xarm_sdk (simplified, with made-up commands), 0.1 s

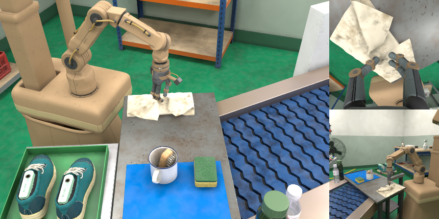R 396 16 781, 0 -1 -100, -27 -96 1, 18, tips 0 -17 122, 10 16 123, -10 16 123. Camera 806 -909 1586, -30 69 -65, 93 37 -3
arm.set_servo_cartesian([395.6, 16.2, 780.5, 179.7, 0.0, -15.7])
arm.set_gripper_position(145)
arm.move_thumb(0.0, -16.9, 122.3)
arm.move_index(9.7, 15.5, 123.1)
arm.move_middle(-9.7, 15.7, 123.4)

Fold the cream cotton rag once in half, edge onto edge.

arm.set_servo_cartesian([400.2, 8.3, 778.5, 179.6, 0.0, -30.2])
arm.set_gripper_position(147)
arm.move_thumb(0.0, -17.5, 122.4)
arm.move_index(9.7, 15.1, 123.3)
arm.move_middle(-9.7, 15.9, 123.8)
